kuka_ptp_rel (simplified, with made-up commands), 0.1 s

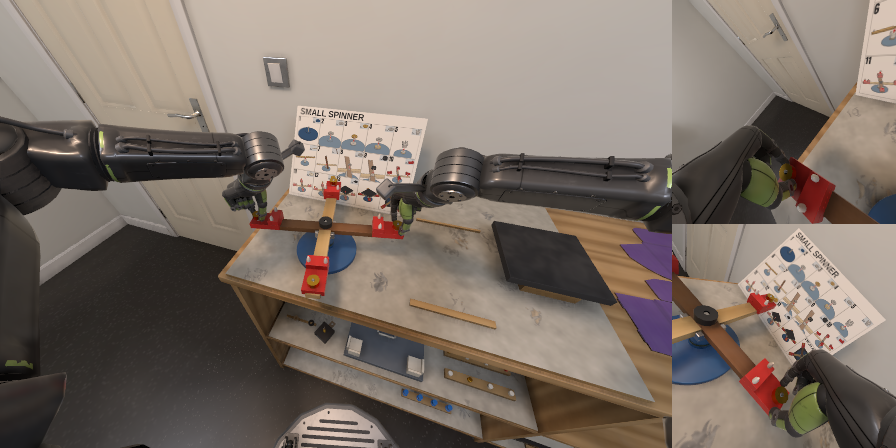R joints 110 42 -108 112 68 -62 66, 509 -126 133, 0 -1 -100, 98 21 0, 19, tips 15 23 124, 15 71 126, 6 43 74, -10 40 66, -22 39 59. L joints 113 35 -115 100 74 -93 118, 529 230 131, 0 0 -100, -56 -83 0, 9, tips 14 -30 124, 16 -63 125, 7 -45 63, -10 -42 56, -21 -41 51. Torso joints 376. Base. Head 3 44. Camera 105 4 509, 72 4 -69, 5 -100 0

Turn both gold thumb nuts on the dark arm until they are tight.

R: PTP_REL {A1 -0.31, A2 0.89, A3 0.35, A4 -0.36, A5 1.38, A6 1.97, A7 -4.31}
R: GRIP(19.3)
L: PTP_REL {A1 0.15, A2 1.04, A3 0.08, A4 1.25, A5 -1.15, A6 1.47, A7 -2.47}
L: GRIP(0.0)
